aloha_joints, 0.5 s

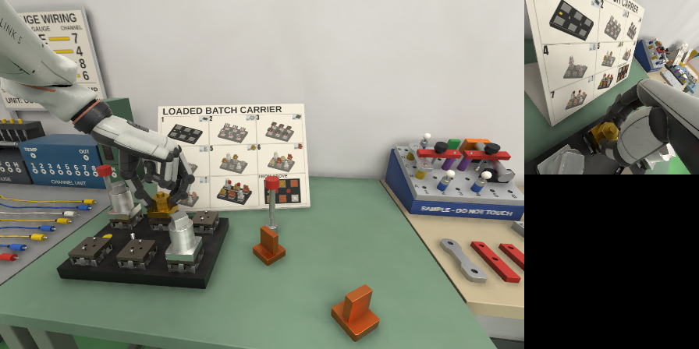R joints -34 12 99 -65 89 77, 573 179 918, -1 -1 -100, 53 -85 0, 30, tips 21 41 176, 34 92 178, 9 93 178, -14 61 79, -31 60 72. Torso joints 361. Base. Camera 127 -115 1180, 91 13 -40, 14 -99 -1
[-0.585, 0.212, 1.721, -1.131, 1.560, 1.352, 0.22, 0.021, 0.041, 0.176, 0.034, 0.092, 0.178, 0.009, 0.093, 0.178, -0.014, 0.061, 0.079, -0.031, 0.060, 0.072, 0.361, 0.000, 0.000, 0.000]

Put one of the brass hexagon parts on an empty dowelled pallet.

[-0.584, 0.217, 1.743, -1.123, 1.525, 1.388, 0.11, 0.025, 0.065, 0.169, 0.032, 0.080, 0.175, 0.008, 0.082, 0.173, -0.014, 0.062, 0.079, -0.030, 0.059, 0.073, 0.362, 0.000, 0.000, 0.000]
